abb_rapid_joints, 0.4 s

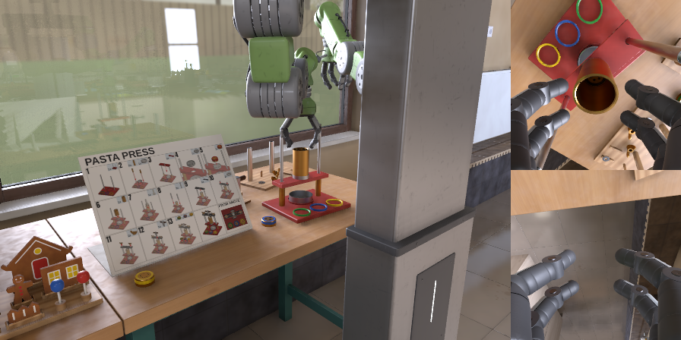R joints 28 27 66 31 96 158 80, 533 -513 378, -2 -27 -96, 100 -8 0, 39, tips 18 -28 147, 18 27 147, -18 27 146, -18 -27 146. L joints -50 17 66 18 44 -126 -44, 420 -211 216, 1 0 -100, 76 65 0, 56, tips 19 36 146, 18 -36 146, -18 -36 146, -18 36 146. Torso joints 821. Base. Camera -515 693 509, 76 -58 -28, -61 -79 -2
T_ROB_R: MoveAbsJ [28.4,27.4,65.6,30.9,95.7,157.7,79.9], vmax, fine, tool0;
T_ROB_R: g_MoveTo 39.0;
T_ROB_R: Set_thumb [18.4,-27.6,146.7];
T_ROB_R: Set_index [18.4,27.4,146.8];
T_ROB_R: Set_middle [-18.4,26.9,146.3];
T_ROB_R: Set_ring [-18.4,-27.0,146.5];
T_ROB_L: MoveAbsJ [-50.4,16.9,66.5,18.4,44.4,-126.3,-44.1], vmax, fine, tool0;
T_ROB_L: g_MoveTo 55.9;
T_ROB_L: Set_thumb [18.8,36.3,146.3];
T_ROB_L: Set_index [18.4,-35.5,146.3];
T_ROB_L: Set_middle [-18.4,-36.3,146.2];
T_ROB_L: Set_ring [-18.4,35.6,146.3];
Set_torso [820.8];
Set_base [0.0,0.0,0.0];

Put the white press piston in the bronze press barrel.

T_ROB_R: MoveAbsJ [28.3,27.5,65.5,30.9,95.7,157.7,79.9], vmax, fine, tool0;
T_ROB_R: g_MoveTo 38.8;
T_ROB_R: Set_thumb [18.4,-27.5,146.8];
T_ROB_R: Set_index [18.4,27.3,146.8];
T_ROB_R: Set_middle [-18.4,27.3,147.1];
T_ROB_R: Set_ring [-18.4,-26.6,146.6];
T_ROB_L: MoveAbsJ [-49.1,18.0,66.6,17.7,45.0,-127.4,-44.8], vmax, fine, tool0;
T_ROB_L: g_MoveTo 50.4;
T_ROB_L: Set_thumb [18.8,31.3,146.3];
T_ROB_L: Set_index [18.4,-30.5,146.3];
T_ROB_L: Set_middle [-18.4,-31.3,146.2];
T_ROB_L: Set_ring [-18.4,30.6,146.3];
Set_base [-0.1,0.0,0.0];
